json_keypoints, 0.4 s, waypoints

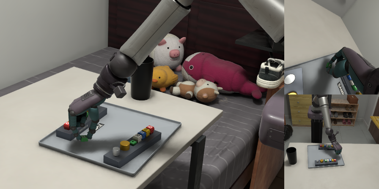R 615 233 51, 0 0 -100, 67 74 0, 7, tips 15 30 125, 16 60 126, 6 44 71, -10 41 63, -21 39 57. Base. Camera -109 1058 675, 49 -77 -41, -83 -56 5
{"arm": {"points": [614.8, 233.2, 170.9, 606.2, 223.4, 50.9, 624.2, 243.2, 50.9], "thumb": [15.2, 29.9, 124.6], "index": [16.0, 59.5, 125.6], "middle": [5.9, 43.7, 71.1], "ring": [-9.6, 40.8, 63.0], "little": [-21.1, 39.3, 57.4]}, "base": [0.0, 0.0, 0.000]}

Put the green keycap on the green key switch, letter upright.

{"arm": {"points": [581.8, 210.2, 178.7, 580.2, 200.9, 58.6, 582.5, 220.8, 58.7], "thumb": [15.2, 33.5, 123.8], "index": [16.5, 55.9, 124.5], "middle": [5.8, 43.6, 70.8], "ring": [-9.7, 40.4, 63.2], "little": [-20.9, 39.3, 57.9]}}
